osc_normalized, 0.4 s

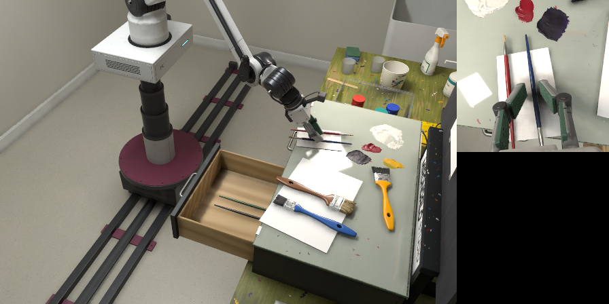R 866 -338 150, 60 13 -79, 21 -98 0, 22. Camera 953 -1432 1051, -26 68 -68, 93 36 1

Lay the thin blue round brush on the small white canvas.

[-0.263, -0.057, 0.421, -0.001, 0.001, 0.006, 0.14]
